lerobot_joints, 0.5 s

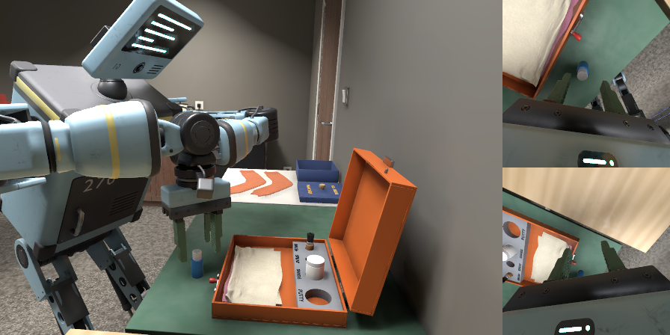R joints 130 33 -93 99 -85 91 -88, 526 -149 182, 6 -3 -100, -45 -89 0, 54. L joints 124 13 -96 111 92 -84 57, 389 -8 106, 1 0 -100, -66 -75 -1, 56. Torso joints 374. Base. Camera 877 -565 476, -49 83 -25, 86 51 2
{"right_j1.pos": 130.0, "right_j2.pos": 33.4, "right_j3.pos": -93.2, "right_j4.pos": 99.3, "right_j5.pos": -84.9, "right_j6.pos": 91.3, "right_j7.pos": -87.6, "right_grip.pos": 49, "left_j1.pos": 124.0, "left_j2.pos": 12.9, "left_j3.pos": -96.3, "left_j4.pos": 111.2, "left_j5.pos": 92.0, "left_j6.pos": -83.8, "left_j7.pos": 56.5, "left_grip.pos": 51, "t1.pos": 374.3, "forward.pos": 0.0, "left.pos": 0.0, "turn_left.pos": 0.0}

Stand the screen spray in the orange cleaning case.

{"right_j1.pos": 130.1, "right_j2.pos": 33.5, "right_j3.pos": -93.1, "right_j4.pos": 99.3, "right_j5.pos": -84.8, "right_j6.pos": 91.4, "right_j7.pos": -87.6, "right_grip.pos": 49, "left_j1.pos": 120.6, "left_j2.pos": 13.9, "left_j3.pos": -100.9, "left_j4.pos": 111.3, "left_j5.pos": 86.9, "left_j6.pos": -79.9, "left_j7.pos": 56.2, "left_grip.pos": 51, "t1.pos": 373.4, "forward.pos": 0.2, "left.pos": 0.0, "turn_left.pos": 0.0}
